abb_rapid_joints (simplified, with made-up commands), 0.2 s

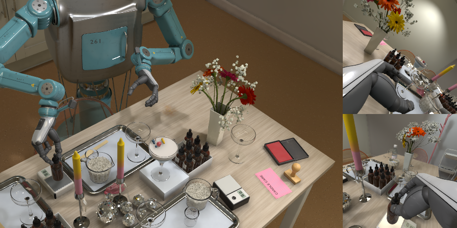R joints 77 59 -69 105 31 -81 124, 630 -369 894, 49 20 -85, 39 -92 0, 7, tips 16 32 124, 16 63 125, 7 44 63. L joints 25 30 -61 135 -34 -65 149, 453 19 892, 55 -82 -17, -80 -58 18, 62, tips 15 -8 124, 21 -85 125, 4 -85 125. Torso joints 215. Camera 1614 -578 1987, -63 41 -67, 47 88 9
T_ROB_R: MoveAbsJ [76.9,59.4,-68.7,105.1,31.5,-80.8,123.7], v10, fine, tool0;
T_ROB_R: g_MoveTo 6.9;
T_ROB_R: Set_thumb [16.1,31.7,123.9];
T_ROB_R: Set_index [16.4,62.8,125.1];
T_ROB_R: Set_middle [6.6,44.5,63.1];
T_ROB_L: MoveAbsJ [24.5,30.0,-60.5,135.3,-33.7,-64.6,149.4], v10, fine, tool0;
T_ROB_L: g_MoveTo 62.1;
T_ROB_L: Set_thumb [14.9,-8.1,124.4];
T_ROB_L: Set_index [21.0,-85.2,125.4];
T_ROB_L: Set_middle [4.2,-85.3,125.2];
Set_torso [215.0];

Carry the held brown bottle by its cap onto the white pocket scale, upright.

T_ROB_R: MoveAbsJ [76.7,59.5,-68.8,105.2,31.3,-80.7,123.9], v10, fine, tool0;
T_ROB_R: g_MoveTo 0.0;
T_ROB_R: Set_thumb [17.8,48.6,118.0];
T_ROB_R: Set_index [18.2,46.1,119.4];
T_ROB_L: g_MoveTo 62.4;
T_ROB_L: Set_thumb [15.0,-8.0,124.5];
T_ROB_L: Set_index [21.0,-85.5,125.4];
T_ROB_L: Set_middle [4.2,-85.7,125.2];
